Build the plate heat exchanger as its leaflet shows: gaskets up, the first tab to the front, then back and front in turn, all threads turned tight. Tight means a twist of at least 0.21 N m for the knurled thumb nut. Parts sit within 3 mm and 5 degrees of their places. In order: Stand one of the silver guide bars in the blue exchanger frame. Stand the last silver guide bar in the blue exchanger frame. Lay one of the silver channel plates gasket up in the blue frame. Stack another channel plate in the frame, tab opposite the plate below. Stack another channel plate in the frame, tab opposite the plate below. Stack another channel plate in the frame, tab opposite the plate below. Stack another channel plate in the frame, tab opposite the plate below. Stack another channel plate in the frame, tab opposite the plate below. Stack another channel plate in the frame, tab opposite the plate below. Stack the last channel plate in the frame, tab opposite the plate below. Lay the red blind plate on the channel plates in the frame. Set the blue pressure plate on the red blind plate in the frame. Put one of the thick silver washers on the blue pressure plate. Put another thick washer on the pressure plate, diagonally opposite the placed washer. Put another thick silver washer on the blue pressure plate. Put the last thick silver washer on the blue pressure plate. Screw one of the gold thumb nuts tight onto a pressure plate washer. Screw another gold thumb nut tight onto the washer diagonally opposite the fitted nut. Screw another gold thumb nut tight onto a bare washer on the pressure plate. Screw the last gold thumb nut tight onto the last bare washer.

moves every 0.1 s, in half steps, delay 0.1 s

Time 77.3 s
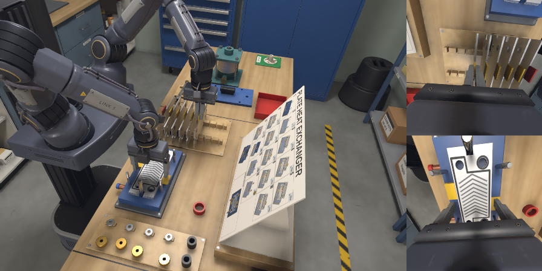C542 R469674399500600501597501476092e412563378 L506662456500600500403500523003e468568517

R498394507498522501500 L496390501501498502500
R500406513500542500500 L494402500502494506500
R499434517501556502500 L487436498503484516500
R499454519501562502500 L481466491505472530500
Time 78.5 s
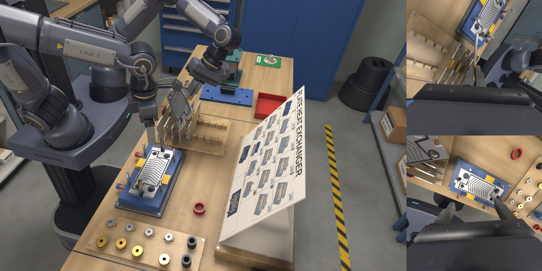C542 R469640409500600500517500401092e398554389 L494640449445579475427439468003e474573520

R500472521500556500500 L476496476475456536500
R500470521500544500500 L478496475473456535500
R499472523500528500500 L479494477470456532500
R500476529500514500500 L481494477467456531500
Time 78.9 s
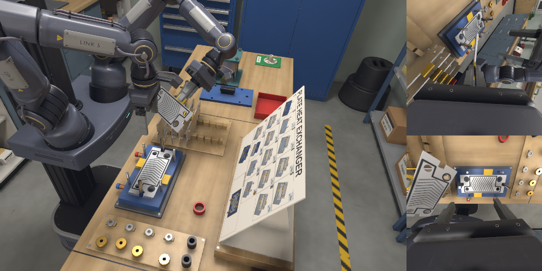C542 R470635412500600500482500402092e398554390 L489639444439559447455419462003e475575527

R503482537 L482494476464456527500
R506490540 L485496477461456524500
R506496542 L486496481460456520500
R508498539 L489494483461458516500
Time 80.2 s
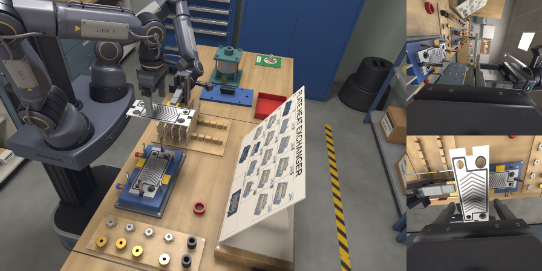C542 R473631427500600500476500403092e405554392 L484637435477501403499400499003e479591553

hold
hold
hold
R498506501498500499500
R500514500 L498498499
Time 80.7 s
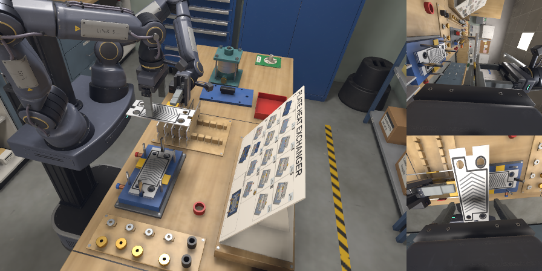C542 R473631427500600500476500403092e405554392 L484637435477500403500400500003e479591553

R500524500
R500530500e514508492
R498524501
R498516499
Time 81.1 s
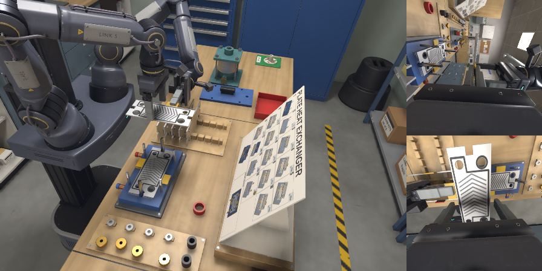C542 R473636427500600499476499403092e407555391 L484637435477500403500400500003e479591553

R498506501
R498502501500500500460
R498498501500500500460 L498498501
R498498501500500500460
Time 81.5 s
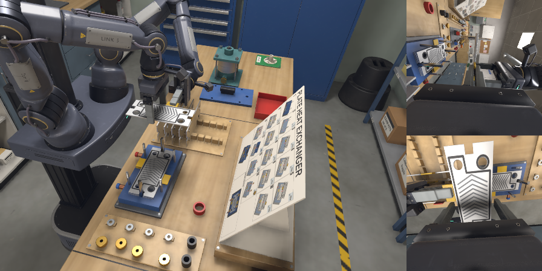C542 R473638427500600499476499403092e408555391 L484637435477500403500400500003e479591553

hold
hold
R498498501500500500460
R498498501500500500490 L498498499500500500513
R498498501499500498490
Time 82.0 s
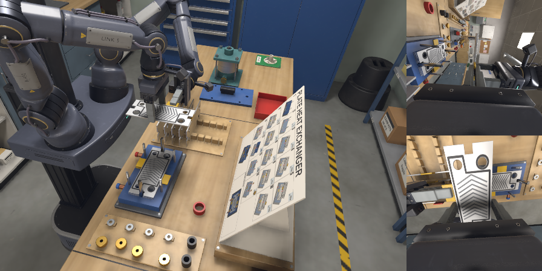C542 R473638427500600499476499403079e408555391 L484637435477500403500400500003e479591553

R498498501499498498490
hold
R498498501500500500500 L499500502
R498500499 L500500515
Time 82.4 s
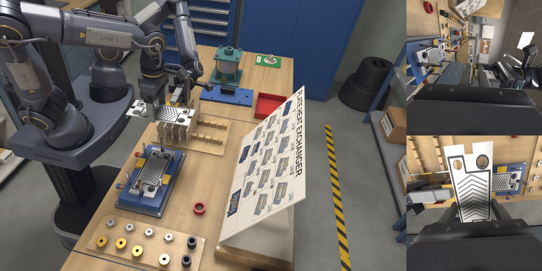C542 R473638427501600499477499403079e408555391 L484637435477500403500400500016e479591553

R497500497 L504498528
R497506488500502500500 L505500538502502499500
R496512480500508500500 L506502542506506498500
R494518473502526499500 L505508532517518495500
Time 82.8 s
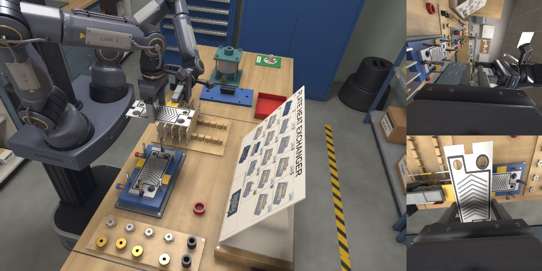C542 R473639426501600499476499403079e408555391 L485637440476501403500400499016e477589555

R495520468502544499500 L501514516529530491500
R494522464500556500500 L498520509535540485500
R494522464500564500500 L500522513540544480500
R494520466500564500500 L501524516539544478500
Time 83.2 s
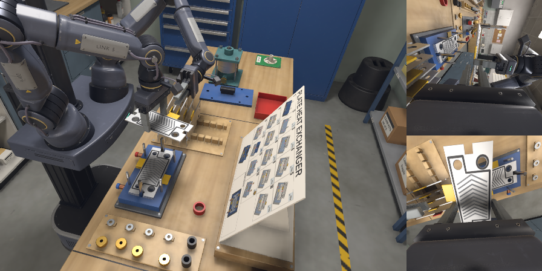C542 R472644419500600500449500414079e406555390 L486640445458520411491402482016e475582548

R494520466499564498500 L503524518538546474500
R494522466499564498500 L505524517537546470500
R494524466500564500500 L505522517534546467500
R494528466500564500500 L508524519529546464500
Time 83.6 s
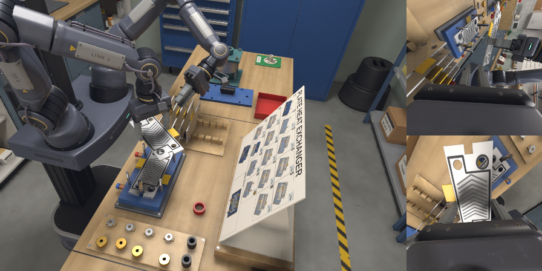C542 R471649411500600500412500452079e404555390 L488646449439555443459417463016e476577532

R495532468500564500500 L510524520527546463500
R496536478500564500500 L512522519524544462500
R498540486500564500500 L514520519521546458500
R498532494499552498500 L516520518516546456500
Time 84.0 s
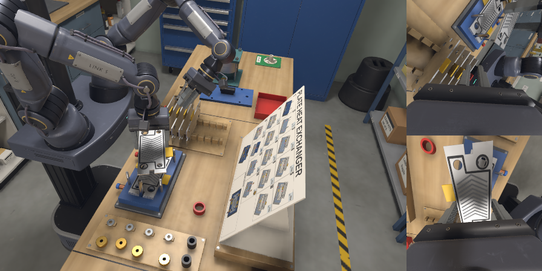C542 R470656405500600500400500492079e406555390 L490651453443577472431436466016e476575524

R498520499499540498500 L518518518514546454500
R498508501500524500500 L519518515509546453500
L520518513505546455500
L522516512502544456500
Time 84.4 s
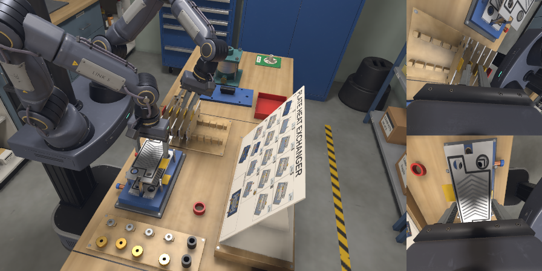C542 R470661404500600500403500523079e409556390 L494655456466594496407466490016e471571518

L520512511500542456500
L514508506498532465500
L507504504497522476500
L505502503497510488500
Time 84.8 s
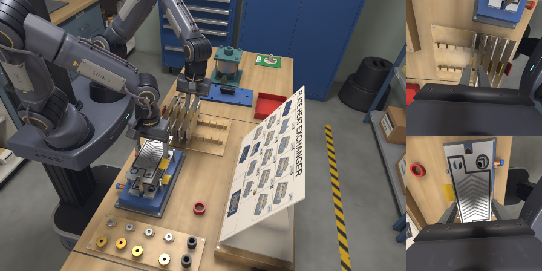C542 R470661404500600500403500523079e409556390 L499658458495600501402495519016e466566518

L501500502
hold
L496498501500500500500
hold
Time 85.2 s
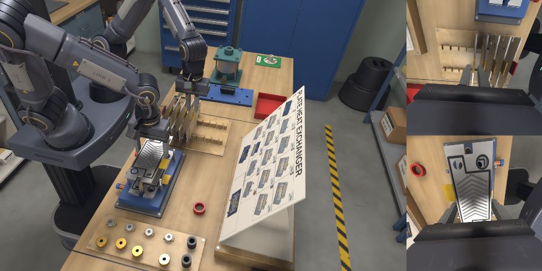C542 R470661404500600500403500523079e409556390 L500659458500600500403500523016e465565519

hold
hold
R497498503
L499500502
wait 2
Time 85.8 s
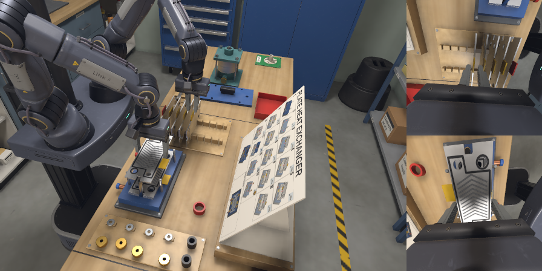C542 R470661405500600500403500523079e409556390 L499659458500600500403500524016e465565519

hold
R500502500499502498500 L500508500
R500506500 L499518498
R498512501 L500532500
R498520501 L498536501
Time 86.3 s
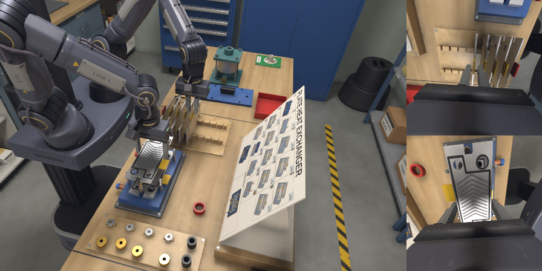C542 R470663405500600500403500524079e410556390 L500662458500600500403500524016e466566518

R498536501 L499530502
R498554501 L498516501
R498566501e549522490 L500508500
R498548501
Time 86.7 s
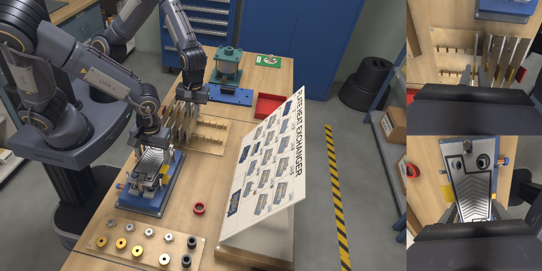C542 R471672405500600500403500524079e417559389 L500667458500600500403500524016e468568517

R496532501 L496498501500500500500
R499518502
R498508501 L498498501
hold
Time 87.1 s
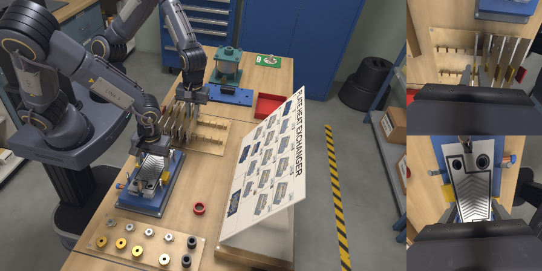C542 R470677405500600501403500524079e420560388 L500667458500600500403500524016e468567517

hold
hold
R500500500498500499513 L498498501500500500484
hold
hold
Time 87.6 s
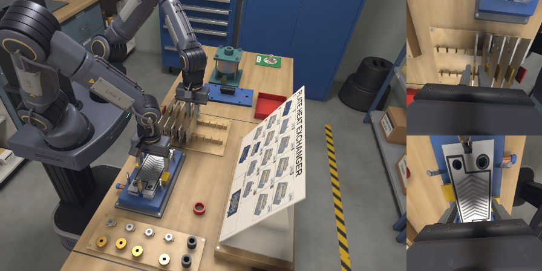C542 R470677405501600501403500524081e420560388 L500667458500600500403500523016e468567517

hold
hold
hold
R498486501 L498486501
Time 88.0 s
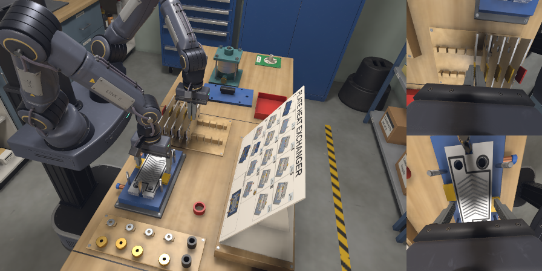C542 R470678405501600500403501524092e420560388 L500667458500600500403500524003e468567517

R496462501 L498464501
R499432502500496500500 L498430501
R499404502500488500500 L499398502
R499396504500474500500 L498388501501498502500
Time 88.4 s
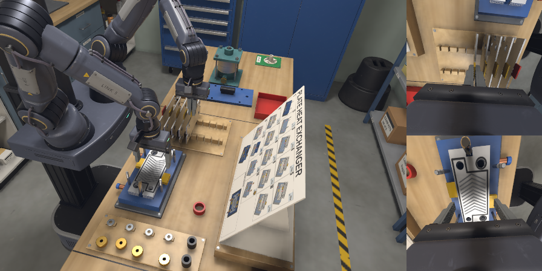C542 R470670405501600500403501523092e415558389 L500660458500600500403500523003e465565519

R496414507500456500500 L494404500502492508500
R497436511500442500500 L490434495503484518500
R499456511499436502500 L485466492502472529500
R499468511499438502500 L480492487503462537500
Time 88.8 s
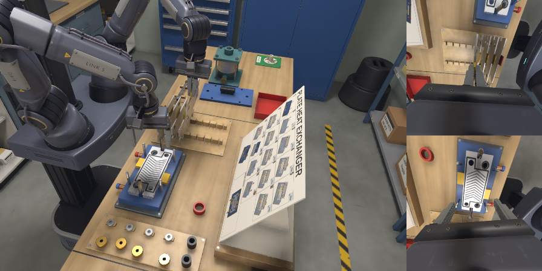C542 R470651406501600500401501488092e403554390 L498639457491600501402491515003e462563519

R498470513500436500500 L475500485500456544500
R496470514500436500500 L473502481497456545500
R496472514500438500500 L475500480492456544500
R498470513500436500500 L477500478490456543500
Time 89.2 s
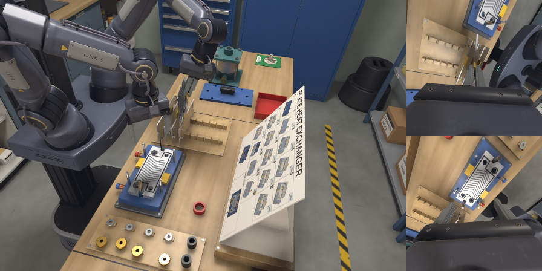C542 R470645409500600500414500449092e401554390 L494639454465593495407464488003e467567517

R498470513500436500500 L477498478485456542500
R498470513500438500500 L478498475483456541500
R496470514500436500500 L480498475478454540500
R496472514500444500500 L482498474474456539500
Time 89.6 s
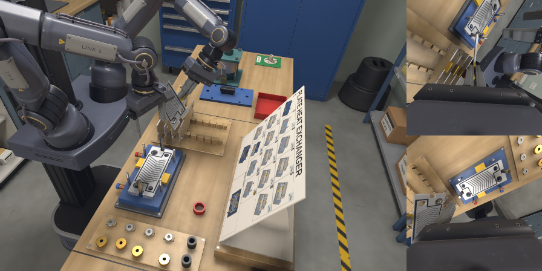C542 R470639411501600500446500416092e399554390 L489639449443577472431436466003e472571521

R498472513500458500500 L484496475471456536500
R499472517498472501500 L486494475470456534500
R500476523 L488494474467456531500
R503482530500498500500 L491494476464456525500
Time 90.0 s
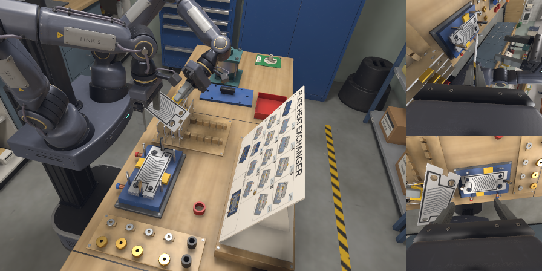C542 R470633415500600500477500403092e398553391 L486639442441548435468412464003e474575534

R505490538 L493494477463456523500
R506496542 L494494479462458520500
R508498539 L494496481461458518500
R506500534 L494496485464462513500
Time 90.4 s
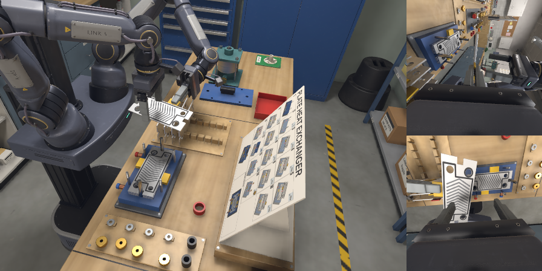C542 R471631422500600500477500403092e401553391 L485638438457522412490402481003e475579543

R502500522 L495496491475474507500
R500498513 L496496495485486505500
hold
R498500501 L498498499498498499500
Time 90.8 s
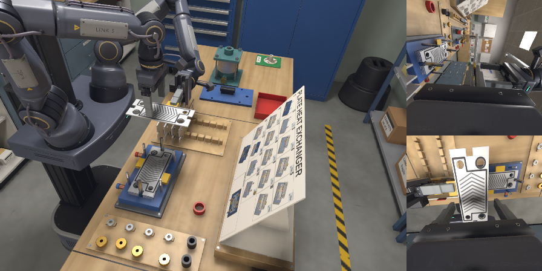C542 R472631427500600500477500403092e405554392 L484637435476500403501400499003e479590552

hold
L496498501
hold
hold
hold
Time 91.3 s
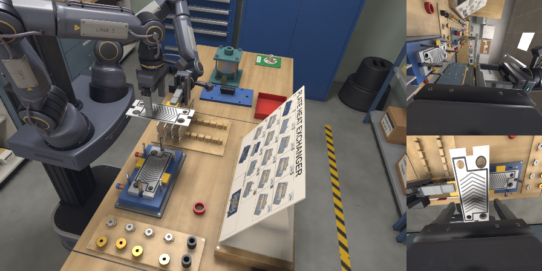C542 R472631427500600500477500403092e405554392 L484637435477501403500400500003e479590552

R498500499
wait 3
R500506500
R502514499
R500526500e514506492
R498530501
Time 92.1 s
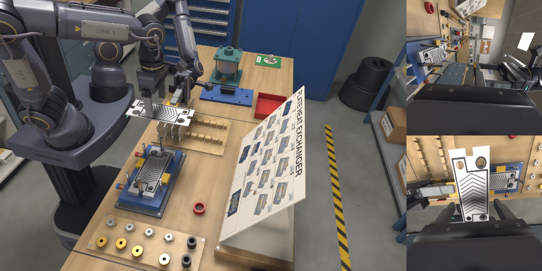C542 R473633427500600500477500403092e406554391 L484637435477501403500400500003e479590552

R498524501
R498514501
R498506501
R498502501500500500460
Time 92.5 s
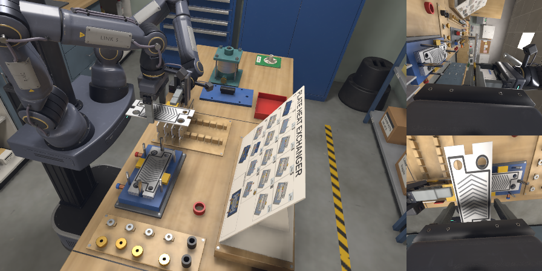C542 R473638427500600500477500403092e407555391 L484637435477501403500400500003e479590552

R498498499500500500460
R498498499500500500460
hold
R498500501500500500460
